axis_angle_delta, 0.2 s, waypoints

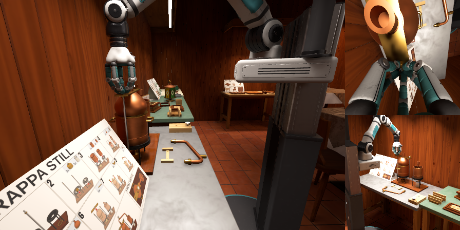R 565 347 362, 0 0 -100, -68 73 0, 9, tips 0 -17 146, 12 -2 144, 7 7 143, -4 10 144, -16 -1 146. Base. Camera 189 844 425, 33 -91 -26, -94 -34 -2

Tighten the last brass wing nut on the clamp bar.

position: 0.1 0.3 0.0; rotation: 0.00 0.00 -1.00 25.5; gripper: 1.7; thumb: 0.0 2.8 -1.9; index: -3.0 0.7 -2.5; middle: -1.9 -2.2 -2.4; ring: 1.5 -2.7 -2.5; little: 3.6 0.3 -2.8
base: 0.0 0.0 0.0
